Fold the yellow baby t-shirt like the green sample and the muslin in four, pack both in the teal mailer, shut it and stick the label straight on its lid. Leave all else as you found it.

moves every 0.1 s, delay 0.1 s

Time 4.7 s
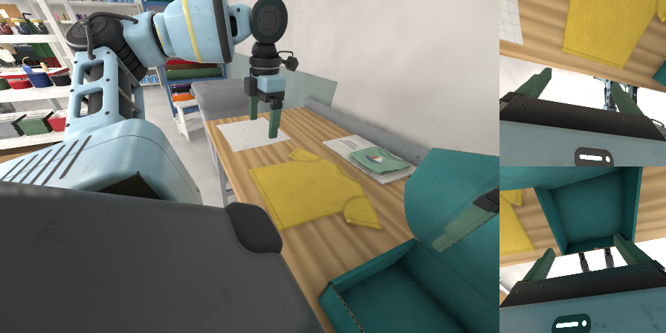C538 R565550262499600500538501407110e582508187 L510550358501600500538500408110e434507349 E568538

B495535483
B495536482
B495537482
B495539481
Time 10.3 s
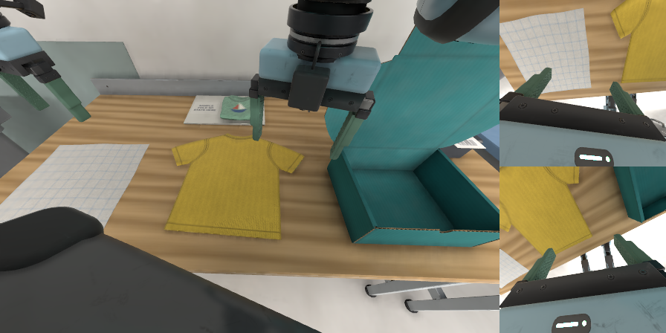C550 R518545299499600500594501466110e586504263 L409547324504600502594497465110e364507261 E520550

L497513507502503495500e490528503
L499516508503504494500e491532506
L502519510503505493500e493534508
L507520512503506493500e495535510
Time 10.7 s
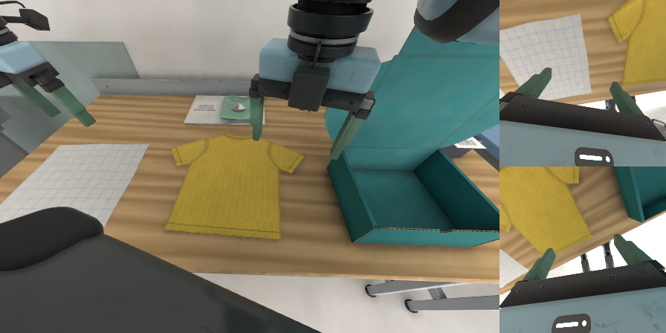C550 R518545299499600500594501466110e586504263 L408553328512599505591491460110e360520263 E520550

L513521514503508493500e499538516
L519521516504510492500e502539520
L525521518504511492500e505540522
L533519519505513492500e511538526
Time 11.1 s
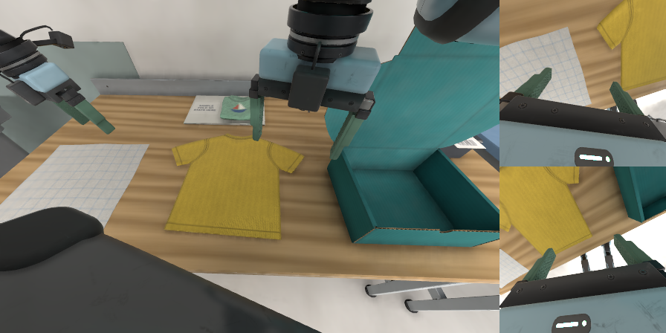C550 R518545299499600500594501466110e586504263 L415562334524597508584483448110e361537271 E520550

L542518519505514492500e516534529
L550515519505516492500e521528532
L555511517504517493500e527523536
L559508514504519494500e531518537
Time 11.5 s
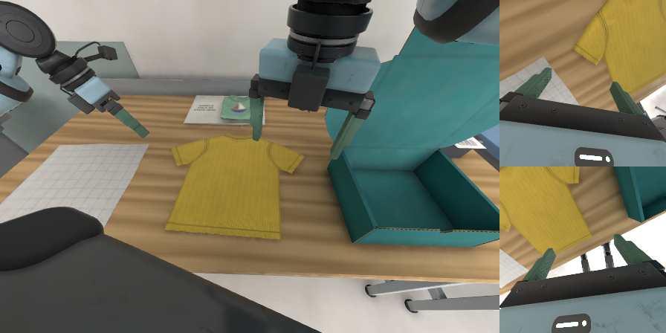C550 R518545299499600500594500466110e586504263 L435570342537593507567478429110e371550285 E520550

L562505510504519494500e533510536
L564502507503519495500e534503534
L562500504504519497500e536499532
L560498501505519498500e538495530
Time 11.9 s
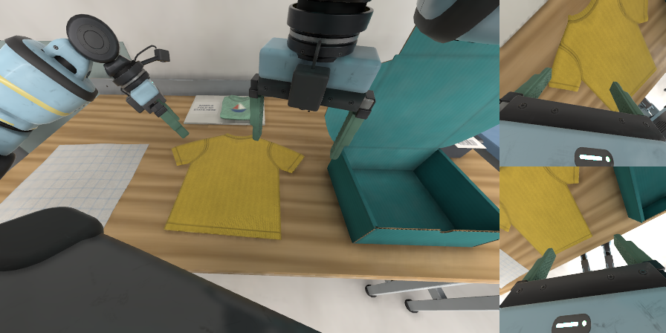C550 R518545299499600500594500466110e586504263 L462571346544590499542479412110e386552301 E520550

L556496499505518499500e536490526
L551495497505517500500e535485523
L546495496506515501500e532483519
L541495495506514503500e531482516
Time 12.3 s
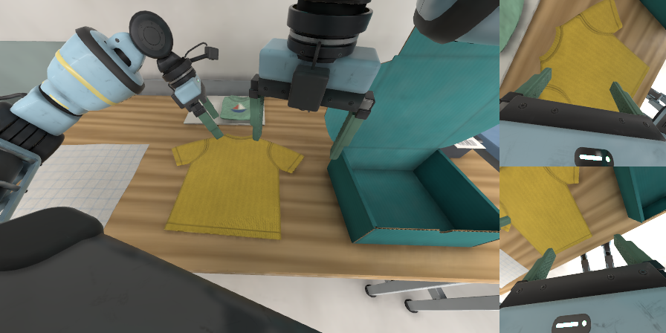C550 R518545299499600500594500466110e586504263 L486569346543590494517486402110e402547311 E520550

L535495495506512503500e528481513
L530495496506510503500e525481510
L524496496505509503500e521485507
L519496497505507502500e517487505
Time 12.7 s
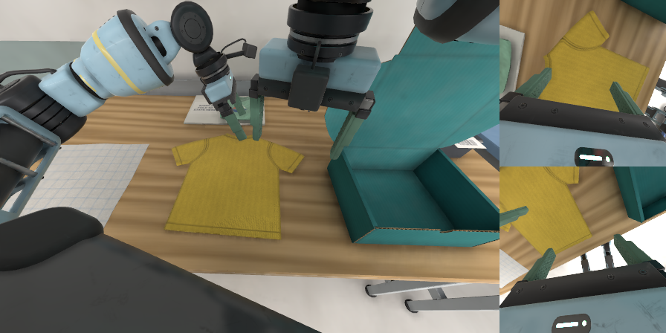C550 R518545299499600500594500466110e586504263 L500567344537593495500495400110e413539316 E520550

L514498498504505502500e512489503
L509498499503503502500e508493502
L505499499501502501500e505495501
Le501499500
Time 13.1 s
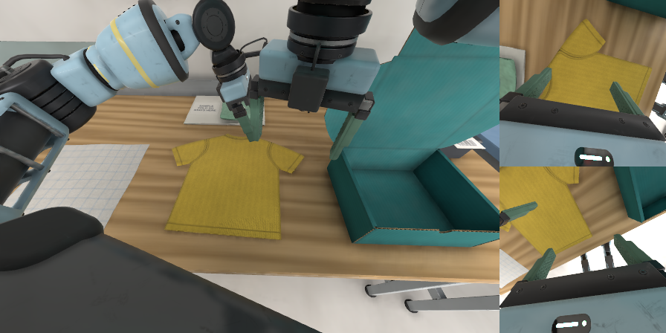C550 R518545299499600500594500466110e586504263 L506566343534594498493500400110e417535317 E520550

hold
L500500500
hold
R500501499500500500495 L501500500500500500495
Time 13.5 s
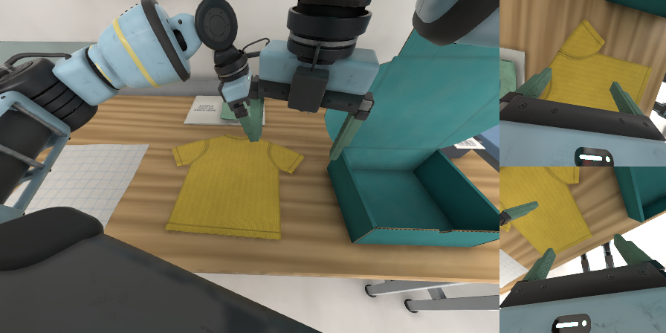C550 R518546299499600500594500466110e586504263 L506566343534594497492500400110e417536317 E520550

R499504497500499500500 L504502500
R497510493500497500486 L509505500500500500487
R496520488500494500500 L517509499
R494528484500492500482 L523512499500500500483
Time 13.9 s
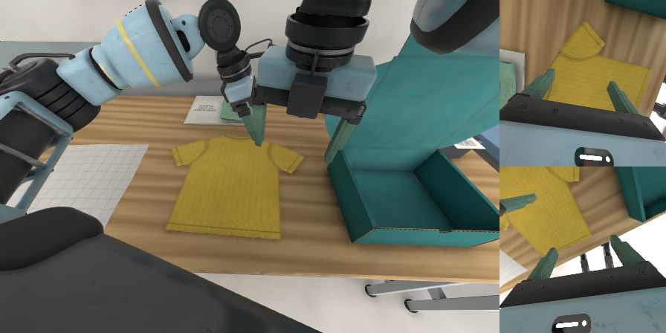C550 R518549297499600500595500469091e587506263 L509568343534594497492500400092e421537318 E520550

R493534482500491500500 L526515499
R494537482500490500479 L526517499501500500480
R495538485500490500500 L525519499
R497538488500491500485e501517505 L525521498500500499485
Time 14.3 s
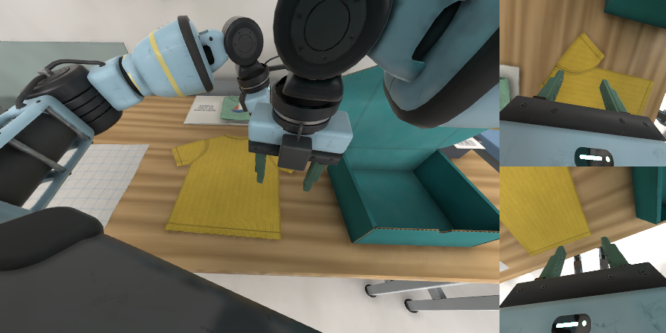C550 R515564290500600500598500483056e589514266 L520574342534594498492500400058e430540319 E520550

R498539491500493500500e502516504 L523521498e518507501
R500539494500495500492e503517504 L521522499500500500494
R500537496 L519522499
R500534497500499500497 L516522499
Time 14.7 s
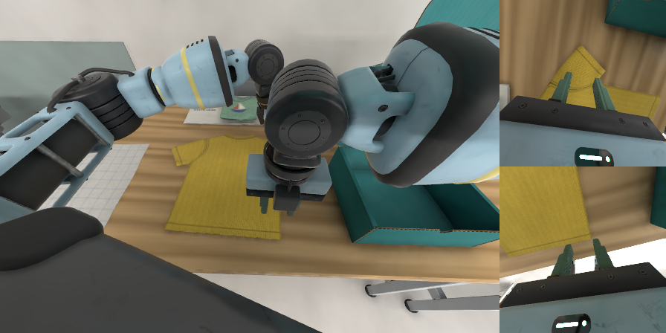C550 R515581287500600500600500492037e589521268 L530584342534594497492500400040e438544320 E520550

R500524498 L510515500
R500514499 L506509499
R500506500 L502504500
L501501500501500500497
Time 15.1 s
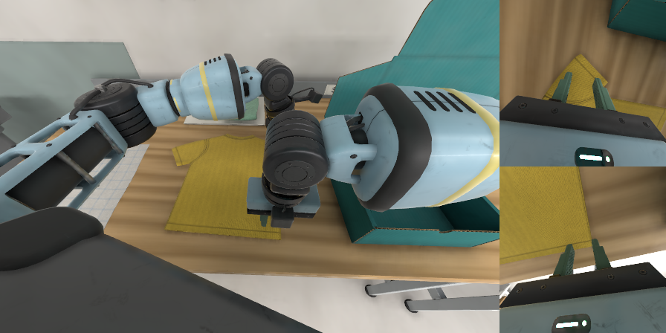C550 R515590286500600500600500492034e589526269 L534590341534594497492500400040e441546319 E520550

L500500500500500500497
hold
hold
hold
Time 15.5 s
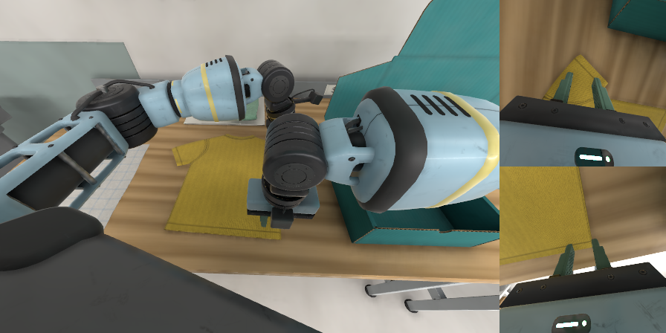C550 R514590286500600500600500492034e589525269 L534590341534594497492500400037e441546319 E520550

R499503499 L503502500
R498506499 L506504500
R497509499 L506507500
R498510499 L504509501
R499510499 L502509501
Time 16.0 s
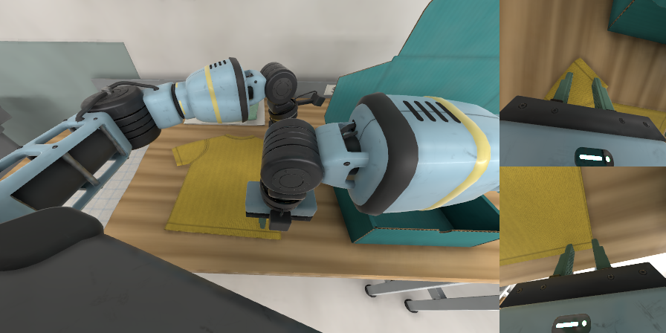C550 R514593286500600500600500492034e588527269 L536592341534594497492500400037e443547319 E520550

R500508500 L501507500
R500504500 L500504499
hold
L500500500
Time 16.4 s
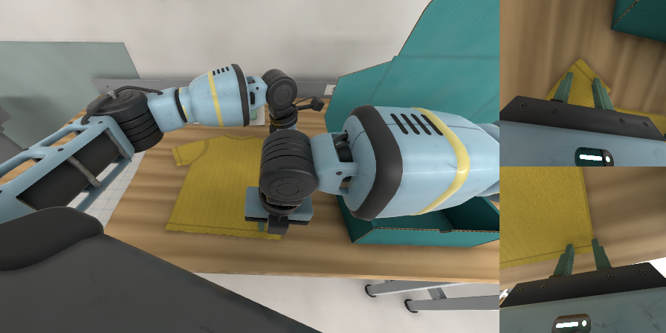C550 R514596285500600500600500492034e588529270 L537595341534594497492500400037e444549319 E520550

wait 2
R500502500 L500501500
R500503500 L500502500
L500502500
hold
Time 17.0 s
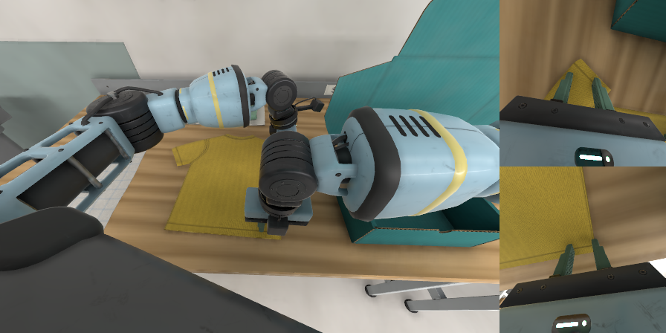C550 R514596285500600500600500492034e588529270 L537595341534594497492500400037e444549319 E520550

hold
R500501500 L500502500
R500503500 L500503500
hold
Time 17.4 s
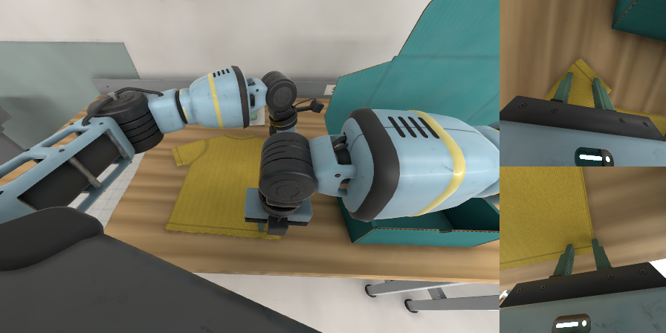C550 R513597285500600500600500492034e588530270 L537596341534594497492500400037e444549319 E520550

hold
hold
R500501500 L500502500
R500503500 L500503500
hold
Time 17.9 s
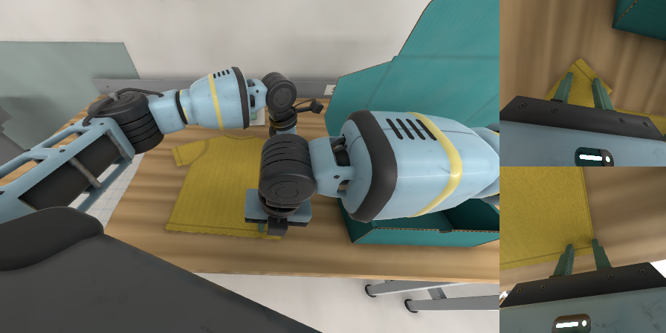C550 R513597285500600500600500492034e588530270 L537596341534594497492500400037e444550319 E520550

L500502500
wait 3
R500501500
R500503500
L500502500500500500500
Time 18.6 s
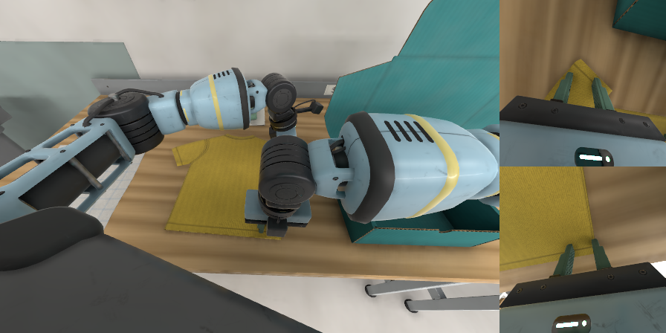C550 R513598285500600500600500492034e588530270 L537596342534594497492500400037e444550319 E520550

hold
hold
R500502500500500500496 L500502500500500500496
R499503501500500500492 L500503500500500500490
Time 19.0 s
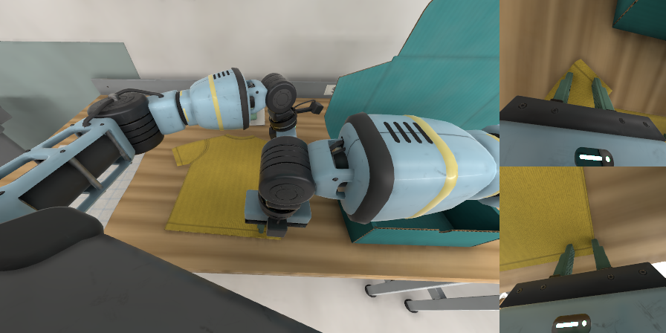C550 R513598285500600500600500492030e588530270 L537596342534594498492501400033e444550319 E520550

R499503501
R499503500500500500496 L500503500500500500495
R498503500
R499503500499500500496 L500503500499500500495
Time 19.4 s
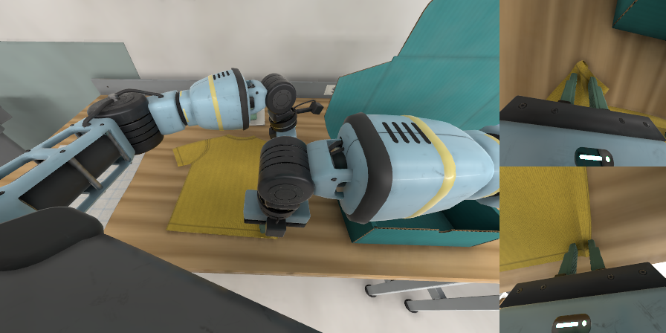C550 R513598286500600501600500492021e588531270 L537597342535594498492501400022e443550319 E520550

R498503500
R499503501500500499495 L499503500500500500495
R498503501
R499503500500500500495 L500503501500500501495
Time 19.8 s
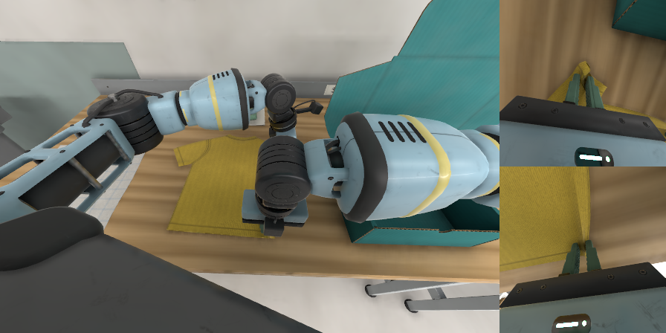C550 R512598286500600500600500492013e587531271 L537597341535594498492501400013e443550319 E520550

R498503500 L500503501
R498503500 L500503500499499500495
R497503500
R497503500 L499503501500500500500
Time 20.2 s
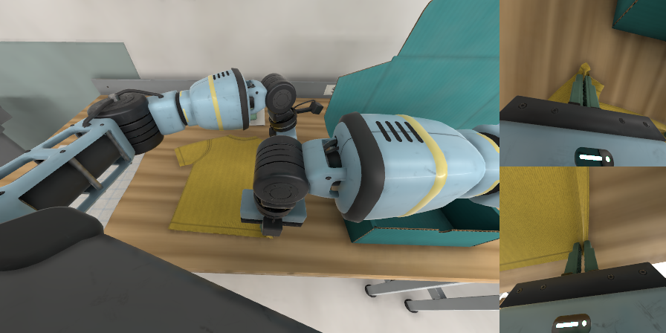C550 R511598286500600500600500492007e586531271 L537597341535594498493500400003e443550319 E520550

hold
hold
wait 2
Re500511501
Re501518501
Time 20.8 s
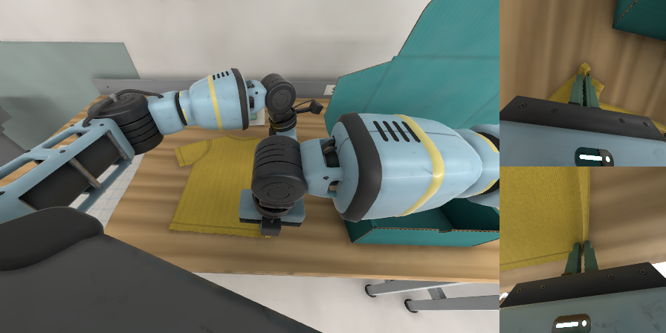C550 R511598286500600500600500492007e586532271 L537596342535594498492501400003e443550319 E520550

Re501520501
R499502500 L499502500e501497501
L498500500
R499501500500500499500 L498497501
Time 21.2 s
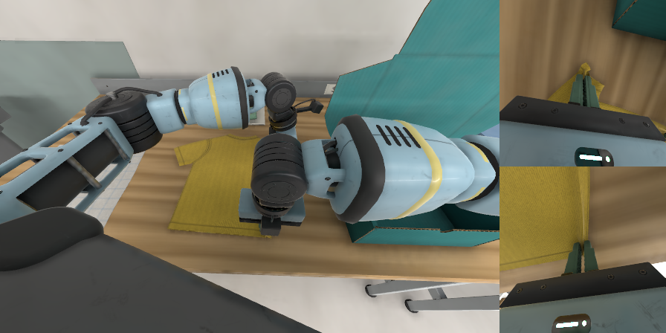C550 R511598286500600500600500492007e586536271 L537596341535594498492501400003e443549319 E520550

R499499500500500499495 L497494501
R499497500500500499500 L496489501
R499495500500500499500 L494486501
R498494500500500498500 L492484501
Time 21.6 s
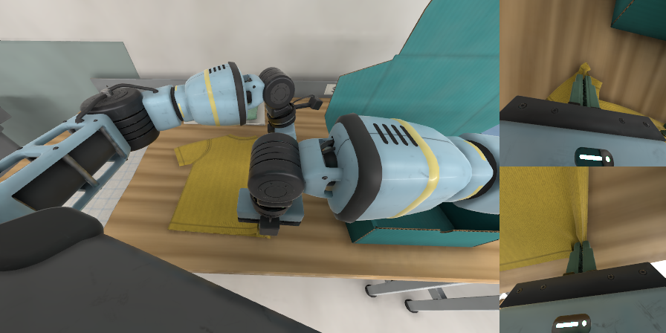C550 R510597286502600500600498492004e585535271 L535592341535594498492501400003e441547319 E520550

R497493500 L490482501
R497493500500500498500 L487481501
R496494500499500497500 L485481501500500499500
R495495501499500496500 L482482501499500498500
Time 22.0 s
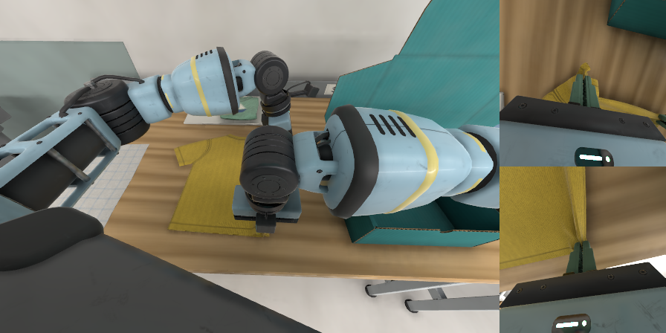C550 R509594286505600500600495492004e582533272 L529584342535594498492501400003e436544319 E520550

R495495501500500496500 L480481502
R495495500500500496500 L478483502500500498500e479493499
R495495500500500496500e487490502 L477485501500500498500e476492498
R494496501500500496500e488489502 L476488501500500497500
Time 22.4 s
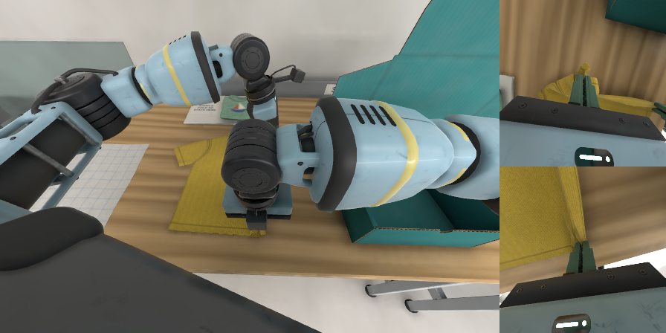C550 R507592286511599499599489492004e577530274 L520576343538592498492501400003e426541319 E520550

R494497501499500497500 L476492502499500496500
R495498500499500497500 L476495502499500495500
R495499500500500496500 L475499502499500495500
R495499500500500496500 L475502502500500495500
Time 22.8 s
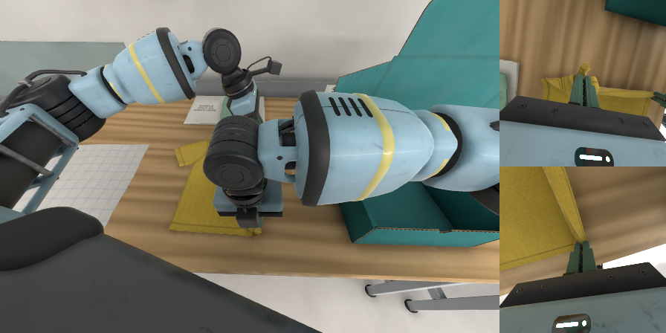C550 R504591286516599499598484492004e572528275 L509574343544590497492500400003e414542316 E520550

R494499501500500496500 L474506502500500495500
R495500501500500496500 L474509502499500494500
R495501500500500496500 L475511502499500494500
R495502500499500497500 L476513502500500494500
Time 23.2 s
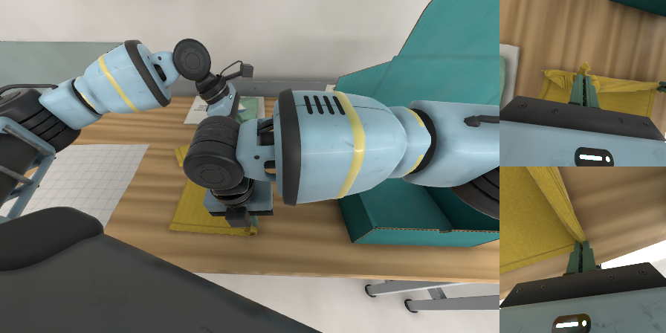C550 R502591286522598499597478493004e566527275 L498578344552585496492500400003e402547311 E520550

R495502500499500497500 L477515502500500494500
R495502501500500497500 L480517502499500494500
R495503501500500497500 L482517502500500494500
R496503500500500497500 L485516501500500495500
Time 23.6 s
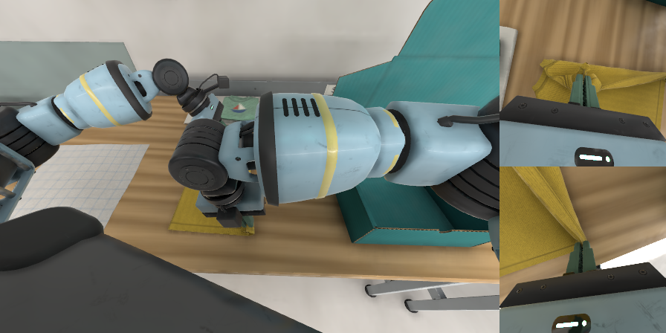C550 R500592287526597498596474493004e561528276 L489585345559580495492500400003e392551305 E520550

R497503500500500498500e494506501 L487514501500500496500
R497502500500500498500e494512502 L490511501500499497500
R498502500e496511502 L493509501500499497500e493502495
Re497506501 L495507501
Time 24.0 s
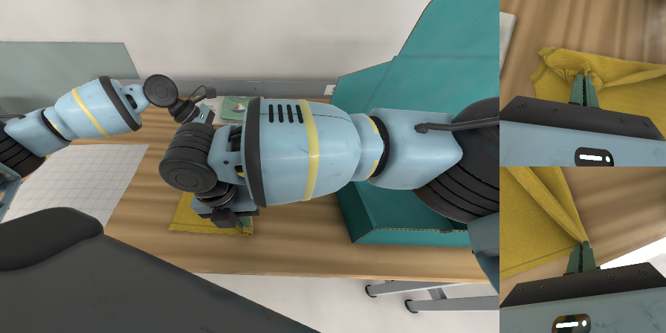C550 R499592286529596498596471493004e559531276 L485590345564577495492500400003e387553301 E520550

R499500500500500499500 L497502502500500499500
hold
L500501500
hold
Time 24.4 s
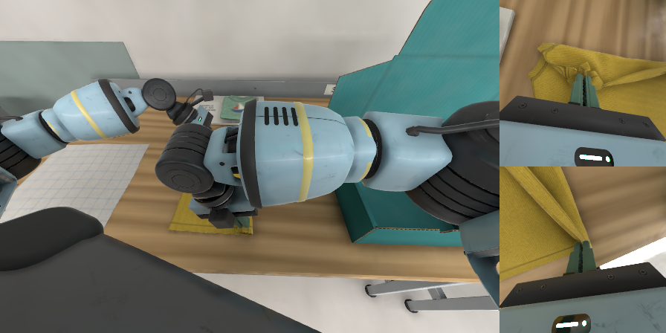C550 R498593287529596498595471493004e558531276 L484591345564576495492500400003e386553301 E520550

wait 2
R499500500500501502500
R497501500500501503500
R495501500500500503500
R494501500500500503500
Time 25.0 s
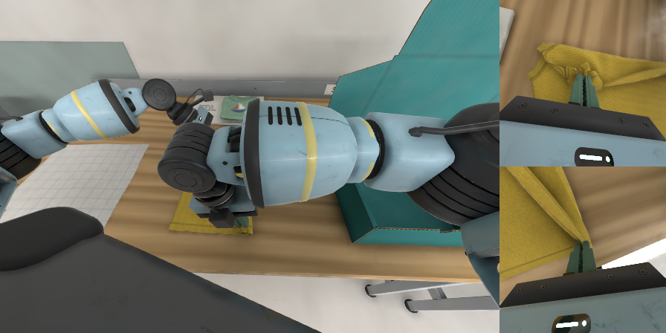C550 R497593287526597498596474492004e559532276 L484591345564576495492500400003e386553301 E520550

R494502500500500503500
R495502500500500504510
R496502501501500504508
R496501501501500503510
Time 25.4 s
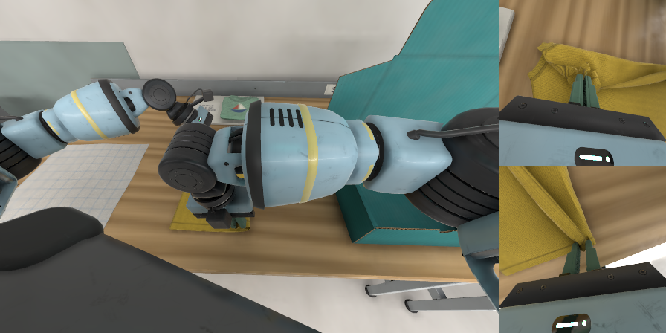C550 R495594287521598498598479492012e560533277 L484591346564576495492500400003e386553301 E520550

R494500500500500504500
R492500500500500505513
R492501501500500506500
R490500501501500506500
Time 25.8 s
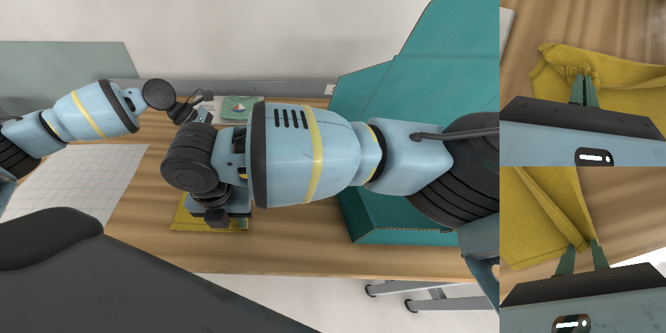C550 R492594287514599499599486492030e561535277 L484591346564576495492500400003e386553301 E520550

R489499501501500507500
R488499501501500507500
R489498501500500507500
R490496501500500507503
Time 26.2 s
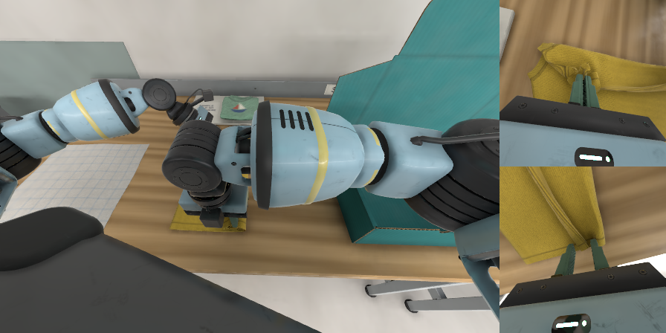C550 R487593287504600500600496492030e562537277 L484591346564576495492500400003e386553301 E520550

R492491501501500506500
R495487500501500505500
R499484500500500504500
R501482500
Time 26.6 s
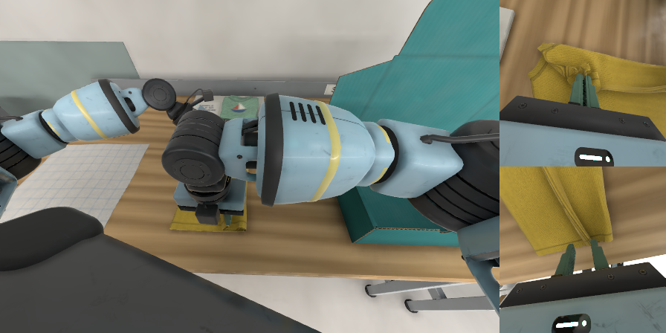C550 R485588288496600500600504492033e564536276 L484591346564576495492500400003e386553301 E520550

R503485500500498501500
R503489500500496500500
R506487500500494499500
R509480500500491498500
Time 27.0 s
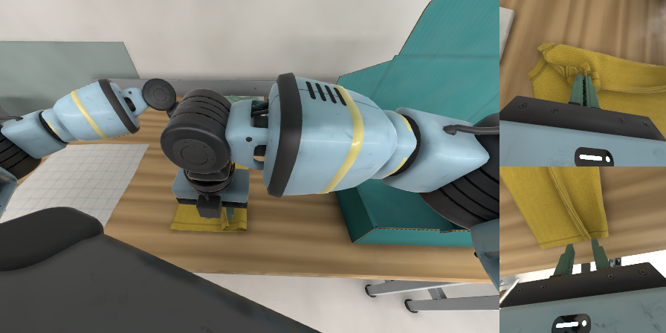C550 R486582287495600500600505497033e565533276 L484591345564576495492500400003e386553301 E520550

R514475499500488497500e508482497
R516474498500486497500
R519475499500485497500
R520478499500485498500
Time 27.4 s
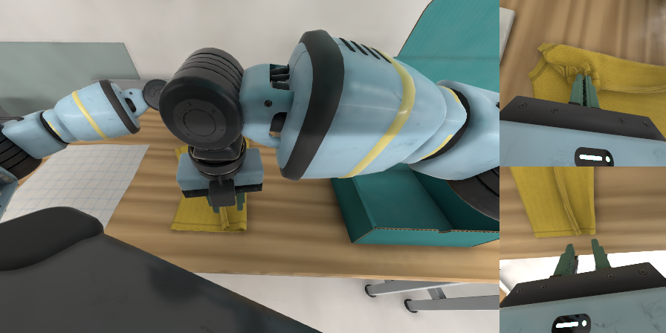C550 R493572287499600500598501518033e570527275 L484592346564576495492500400003e387554301 E520550

R521480498500485499500
R522481498500485500503
R524482498500485500500e521483491
R525483498500485499500e522480489
